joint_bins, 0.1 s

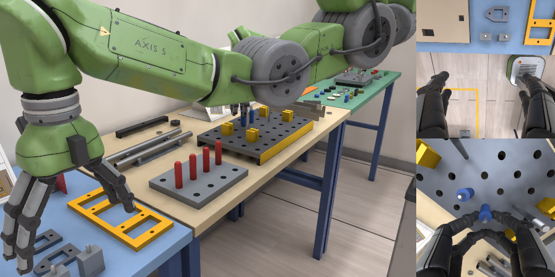R joints 1 -2 45 61 133 131 -3, 524 -203 954, 0 0 -100, -71 71 0, 17, tips 18 -16 147, 18 16 147, -18 7 143, -18 -6 143. L joints 66 -14 77 48 58 -145 82, 255 586 1053, 0 0 -100, 0 -100 0, 126, tips 18 74 147, 18 -74 147, -18 -74 147, -18 74 147. Torso joints 847. Base. Camera -111 759 1322, 58 -72 -38, -78 -63 -1

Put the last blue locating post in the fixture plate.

128 128 127 128 129 127 129 5 128 128 128 128 128 128 128 128 128 128 128 128 128 128 128 128 128 128 128 255 128 128 128 128 128 128 128 128 128 128 128 128 128 128 128 128
